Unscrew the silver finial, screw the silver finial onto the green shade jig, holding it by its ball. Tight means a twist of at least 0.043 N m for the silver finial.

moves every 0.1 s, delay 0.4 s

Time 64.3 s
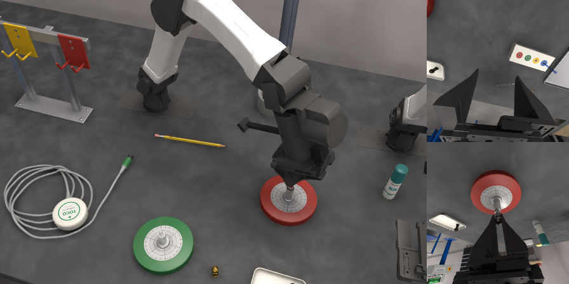C551 R541688374534591476551504586013 L588682334500600502598501478075

R499503501499439503500
R499503500500460503500
R498503499500486502512
R497501498500521500500
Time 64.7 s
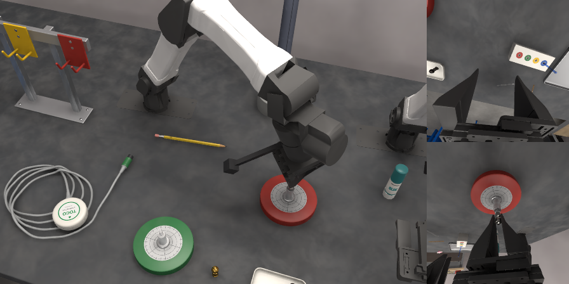C551 R542688374537593509456509589013 L588682334500600502598501478075

R497499499501547499500
R498497502503562497500
R500494502502565496500
R501494503501564495500
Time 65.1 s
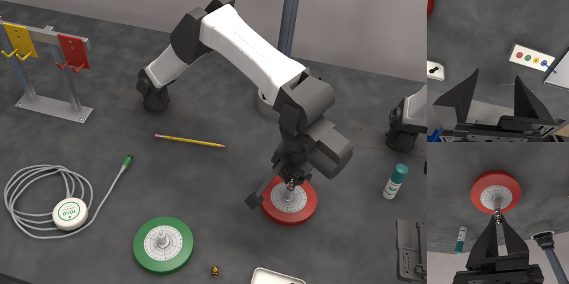C551 R542689374524594525415509552024 L588682334500600502598501478075

R501495504501564495500
R501496504502564495500
R501496502502564496500
R501498501502564497500
